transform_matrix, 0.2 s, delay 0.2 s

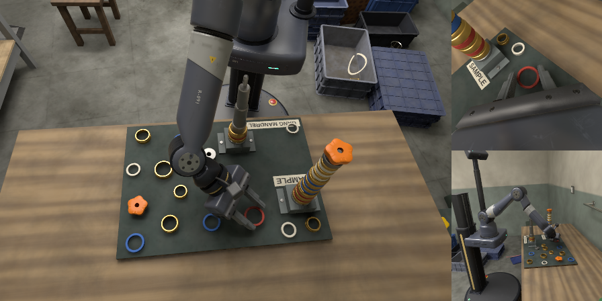R 634 92 40, 22 72 -65, 96 -28 1, 47. Base. Camera 820 31 674, -47 -5 -88, -18 98 4
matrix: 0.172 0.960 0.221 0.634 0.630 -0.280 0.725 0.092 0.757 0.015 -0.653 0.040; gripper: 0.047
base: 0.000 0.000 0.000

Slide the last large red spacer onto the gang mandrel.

matrix: 0.182 0.957 0.226 0.609 0.625 -0.290 0.725 0.072 0.759 0.009 -0.650 0.118; gripper: 0.035
